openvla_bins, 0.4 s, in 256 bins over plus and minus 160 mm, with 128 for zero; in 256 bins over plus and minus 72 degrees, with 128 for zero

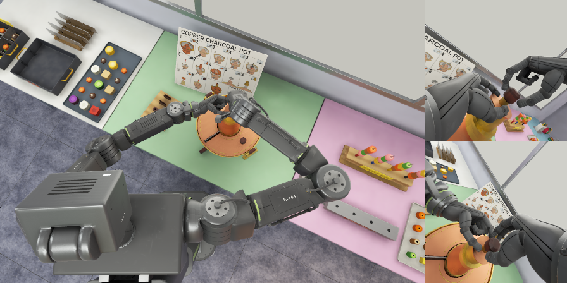R 72 -126 926, 1 27 96, -11 -96 27, 27, tips 11 18 104, 20 58 105, 5 57 105, -8 33 49, -18 33 44. L 63 -122 960, 90 42 -7, -43 87 -23, 13, tips 18 -23 103, 16 -60 105, 5 -37 56, -8 -34 50, -18 -34 45. Base. Camera 1228, 0 -26 -96

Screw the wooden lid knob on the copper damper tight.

128 128 128 128 110 61 95 129 129 128 128 128 128 128 130 128 128 128 129 128 128 130 128 128 128 128 128 128 31 128 128 128 128 128 128 128 128 128 128 128 128 128 128 128 128 128 128
